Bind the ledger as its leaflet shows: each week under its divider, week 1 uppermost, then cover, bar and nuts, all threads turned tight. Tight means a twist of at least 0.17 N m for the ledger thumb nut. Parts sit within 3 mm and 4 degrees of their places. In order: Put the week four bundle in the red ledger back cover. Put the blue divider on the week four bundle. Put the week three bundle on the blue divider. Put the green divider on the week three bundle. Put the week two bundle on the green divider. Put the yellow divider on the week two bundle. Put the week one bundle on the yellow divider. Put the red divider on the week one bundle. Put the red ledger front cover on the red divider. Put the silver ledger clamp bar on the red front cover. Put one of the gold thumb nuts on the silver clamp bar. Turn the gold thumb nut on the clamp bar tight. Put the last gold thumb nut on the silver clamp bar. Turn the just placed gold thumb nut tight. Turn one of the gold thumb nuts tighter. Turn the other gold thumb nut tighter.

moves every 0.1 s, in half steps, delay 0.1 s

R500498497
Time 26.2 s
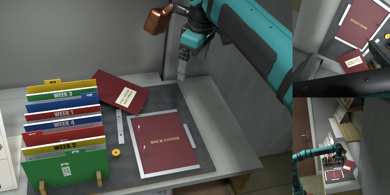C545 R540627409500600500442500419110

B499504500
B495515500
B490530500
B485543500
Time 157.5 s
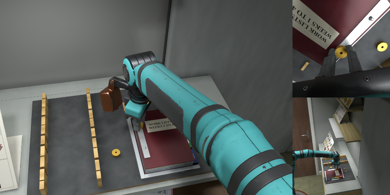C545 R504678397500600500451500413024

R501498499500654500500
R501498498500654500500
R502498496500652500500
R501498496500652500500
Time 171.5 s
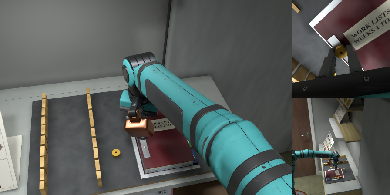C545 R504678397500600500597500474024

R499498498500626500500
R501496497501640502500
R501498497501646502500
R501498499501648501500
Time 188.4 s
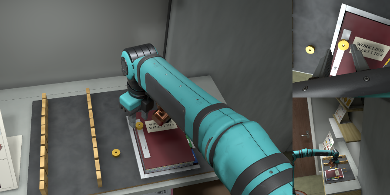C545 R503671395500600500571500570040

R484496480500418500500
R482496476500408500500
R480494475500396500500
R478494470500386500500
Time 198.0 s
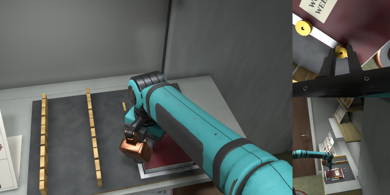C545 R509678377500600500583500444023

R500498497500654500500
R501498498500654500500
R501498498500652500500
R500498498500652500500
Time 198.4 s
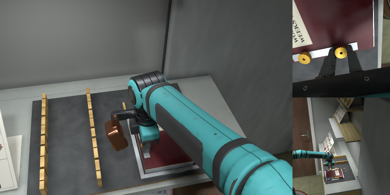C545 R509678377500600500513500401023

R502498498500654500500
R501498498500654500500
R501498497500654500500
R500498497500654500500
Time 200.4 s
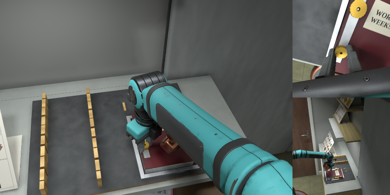C545 R509678377500600500576500565023

hold
hold
hold
hold
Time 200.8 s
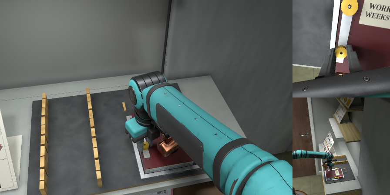C545 R509678377500600500582500557023

R501498498500500500511
hold
hold
hold
R500496497500476500500
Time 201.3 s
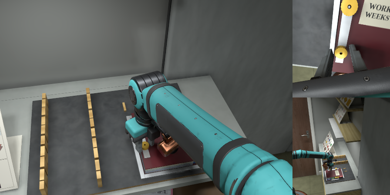C545 R509678377500600500582500557034

R500496497500434500500
R500498497500392500500
R501498498500366500500
R502498499500356500500
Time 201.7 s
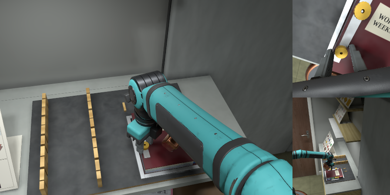C545 R509678377500600500557500582034

R501496497502352499500
R499496498502352499500
R500496498502352500500
R500498498500352500500
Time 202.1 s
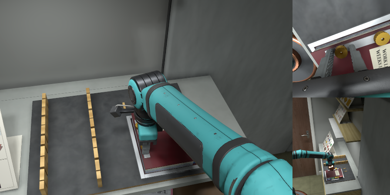C545 R509678377500600500481500598034

R501498498500352500500
R500498496500352500500
R500498497502352501500
R500498497501352502500
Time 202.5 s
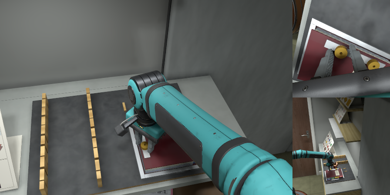C545 R509678377501600500416501554034

R501496497500352500500
R501496498500354500500
R500496498500354500500
R500498498500354500500
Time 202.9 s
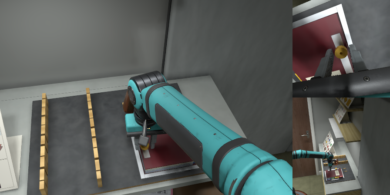C545 R509678377500600500403500477034

R501498498500352500500
R502498497500352500500
R501498496500352500500
R500496497500352500500
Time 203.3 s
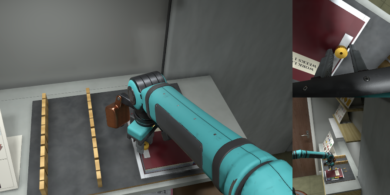C545 R509678377500600500449501414034

R501496497500352500500
R500496498498352500500
R500498498498352500500
R500498498500352500500
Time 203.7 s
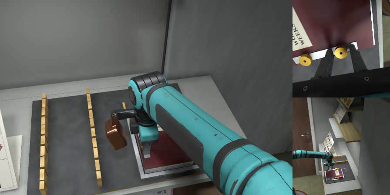C545 R509678377500600500537500407034

R501498498500352500500
R502498497500354500500
R500498497500366500500
R501498497500406500500
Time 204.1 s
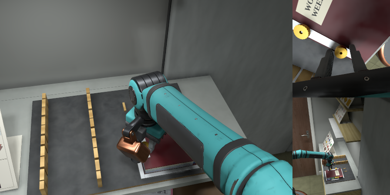C545 R509678377500600500588500453034

hold
hold
hold
hold
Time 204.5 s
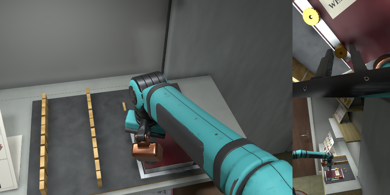C545 R509678377500600500598500482034

R500496498500500500482
hold
hold
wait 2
R502498498500532500490
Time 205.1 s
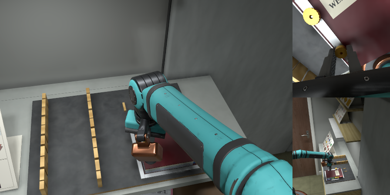C545 R509678377500600500598500482023

R502498498500576500500
R502498498500616500500
R501498497500638500500
R501498497500644500500
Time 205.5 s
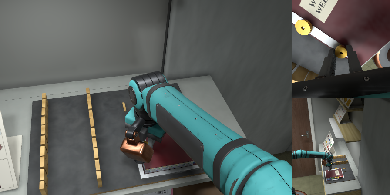C545 R509678377500600500584500446023

R500498497500648500500
R501498498500648500500
R501498498500648500500
R501498498500648500500
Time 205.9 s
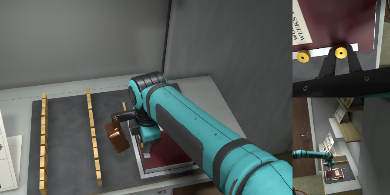C545 R509678377500600500520500402023

R500498498500648500500
R502498498500648500500
R501498497500648500500
R501498497500648500500
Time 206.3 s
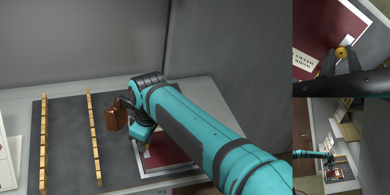C545 R509678377500600500435500424023

R500498497500648500500
R501498496500646500500
R502498496500646500500
R501498496500648500500
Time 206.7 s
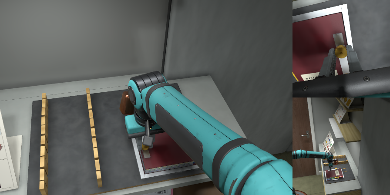C545 R509678377500600500401500484023

R500498496500648500500
R499498496500648500500
R501498497501648502500
R501498497501648502500
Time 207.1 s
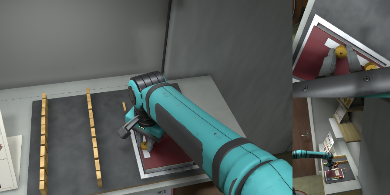C545 R509678377500600500420500560023

R500498497501648501500
R500498497500648500500
R499498497500648500500
R500498498500648500500
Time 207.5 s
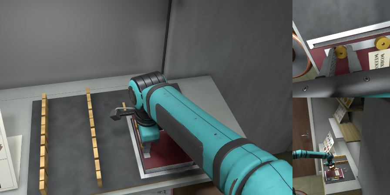C545 R509678377500600500488500599023

R500498498500648500500
R500498498500648500500
R499498498500626500500
R501498497500584500500
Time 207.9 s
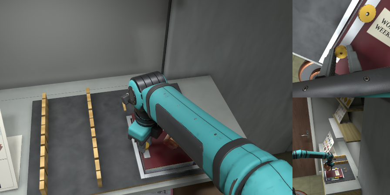C545 R509678377500600500564500577023

hold
hold
hold
R501496498500502500500
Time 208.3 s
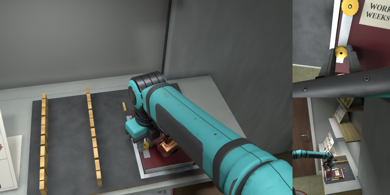C545 R509678377500600500582500558023

hold
hold
R500496497500500500511
hold
hold
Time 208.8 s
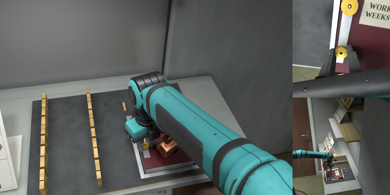C545 R509678377500600500582500557034

R501498498
R501498498502496501500
R501498498502460501500
R500498497500416500500
R500498497500378500500
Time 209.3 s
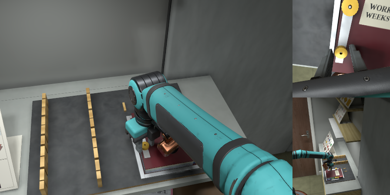C545 R509678377500600500580500560034

R500498497500360500500
R500498497500354500500
R501496497500352500500
R500496498502352500500
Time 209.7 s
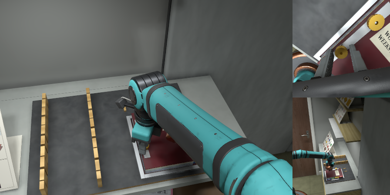C545 R509678377500600500523500597034

R500496498502352500500
R500498498502352500500
R501498498500352500500
R501498498500354500500
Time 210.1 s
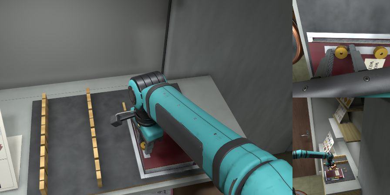C545 R509678377500600500445500584034

R500498497500354500500
R501496497501354502500
R501496497501352502500
R502496498500352500500
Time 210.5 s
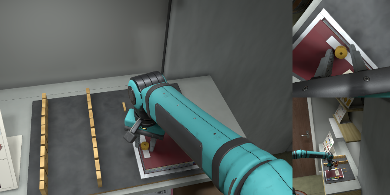C545 R509678377500600500402500519034

R500498498500352500500
R500498498500352500500
R499498497500352500500
R500498497500352500500
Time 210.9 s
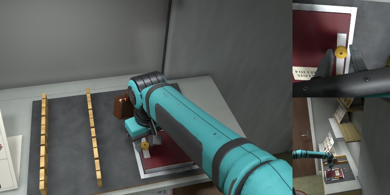C545 R509678377500600500418500442034

R500496497500352500500
R501496497500352500500
R501496497500352500500
R502498498500354500500
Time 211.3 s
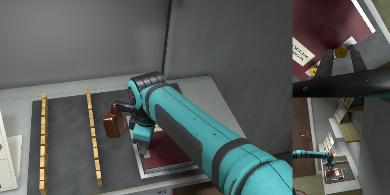C545 R509678377500600500485500401034

R502498498500354500500
R501498498500354500500
R501498498500352500500
R500498497498352499500
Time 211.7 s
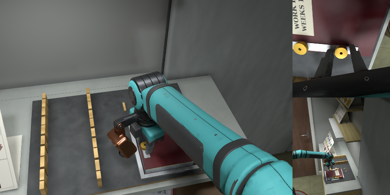C545 R509678377500600501561501421034

R500498497499380498500
R501496497499424498500
R501496497500464500500
hold
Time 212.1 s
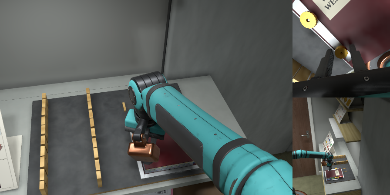C545 R509678377500600500597500478034

hold
hold
hold
R500498498500502500482
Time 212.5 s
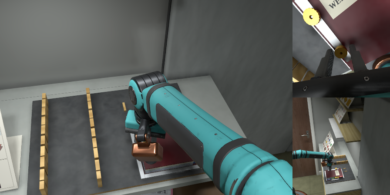C545 R509678377500600500599500483034

hold
hold
hold
R500498498500510500500
R500498498500548500490
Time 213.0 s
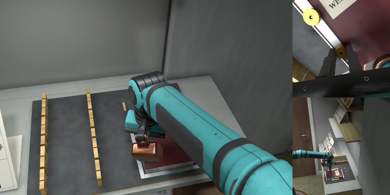C545 R509678377500600500598500482023

R500498498500592500500
R500498498500626500500
R501498497500642500500
R501498497500646500500
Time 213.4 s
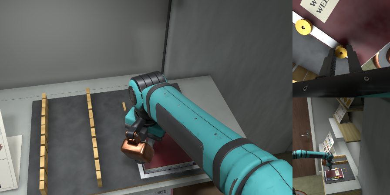C545 R509678377500600500580500439023

R500498497500646500500
R500498497500646500500
R499498497500648500500
R500498498500648500500
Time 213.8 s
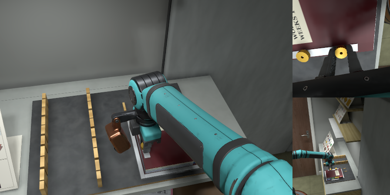C545 R509678377500600500522500402023

R500498498500648500500
R500498498500648500500
R499498498500648500500
R501498497500648500500
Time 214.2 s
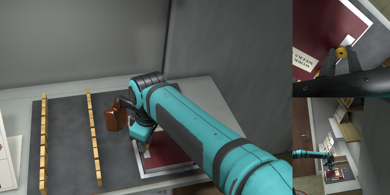C545 R509678377500600500445500417023

R500498497500648500500
R499498497500648500500
R501498498500648500500
R500498498500648500500
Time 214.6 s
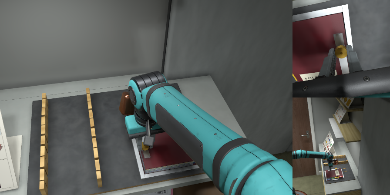C545 R509678377500600500402500482023

R500498498500648500500
R500498498500648500500
R501498497500648500500
R500498497500648500500
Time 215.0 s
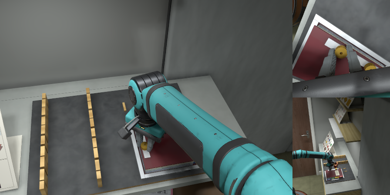C545 R509678377500600500419500559023

R500498497500646500500
R499498497500646500500
R501498498500648500500
R500498498500648500500
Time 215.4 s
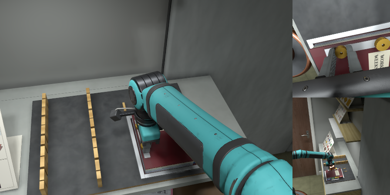C545 R509678377500600500486500599023

R500498498500648500500
R501498498500644500500
R501498497500612500500
R500498497500568500500
